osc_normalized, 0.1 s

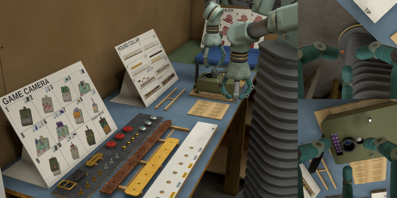R 367 -238 149, -1 2 -100, -28 96 2, 58, tips 0 -37 146, 32 18 147, -32 19 146. L 420 225 152, -1 -1 -100, 64 -77 0, 29, tips 0 23 133, 20 -11 133, -19 -11 133. Base. Camera 899 1387 663, -13 -91 -38, -99 14 0

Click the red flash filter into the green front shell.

[-0.024, -0.028, 0.051, -0.011, -0.003, 0.129, 0.17, 0.000, 0.000, 0.000, 0.000, 0.000, 0.000, 0.000, 0.000, 0.000, 0.000, 0.000, 0.000, 0.000, 0.000, 0.000, 0.59, 0.000, 0.000, 0.000, 0.000, 0.000, 0.000, 0.000, 0.000, 0.000, 0.000, 0.000, 0.000]
